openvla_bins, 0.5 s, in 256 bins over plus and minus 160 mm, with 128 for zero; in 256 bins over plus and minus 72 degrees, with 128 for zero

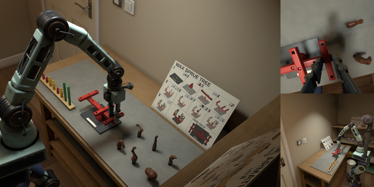R -130 112 1501, -7 77 63, 66 51 -55, 30. Base. Camera 1164, 8 -77 -63

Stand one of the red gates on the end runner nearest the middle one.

108 75 111 128 121 122 55 128 128 128
